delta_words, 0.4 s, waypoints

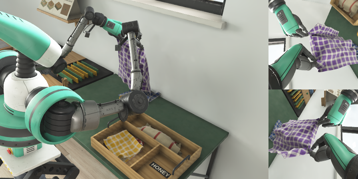R 56 463 1188, 62 69 38, -52 0 85, 0, tips 16 40 123, 17 54 124, 6 45 63, -10 43 56, -22 41 51. L -53 464 1295, 36 69 62, -86 0 51, 0, tips 15 -38 126, 16 -52 126, 6 -45 63, -10 -43 56, -22 -42 51. Base. Camera 888, 2 52 85, 100 -5 0

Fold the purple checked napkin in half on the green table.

R right 1t501512496i502489496m500499501r500500500l500500500 L right 1 down 1 open 1t502479492i504518492m500500500r500501500l501501501 B495600500
